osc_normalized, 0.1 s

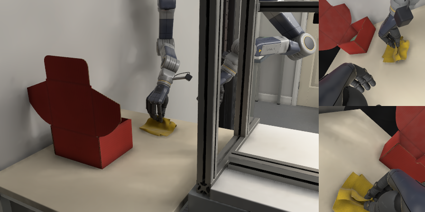R 386 -81 44, 3 0 -100, 100 1 3, 0, tips 16 39 125, 22 52 126, 4 49 126, -13 47 122, -28 49 109. L 365 133 133, 0 0 -100, -67 74 0, 39, tips 15 -20 124, 21 -74 125, 4 -74 125, -13 -75 122, -28 -76 109. Base. Camera 1452 559 549, -81 -49 -34, -51 86 -3

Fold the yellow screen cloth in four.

[0.009, -0.002, 0.022, 0.000, 0.000, 0.000, 1.00, 0.000, 0.010, -0.004, 0.001, -0.008, -0.004, 0.002, -0.006, -0.002, 0.000, 0.000, 0.000, 0.000, 0.000, 0.000, 0.000, 0.000, 0.000, 0.000, 0.000, 0.000, 0.19, 0.000, 0.000, 0.000, 0.000, 0.000, 0.000, 0.000, 0.000, 0.000, 0.000, 0.000, 0.000, 0.000, 0.000, 0.000, 0.000, 0.000, 0.000]
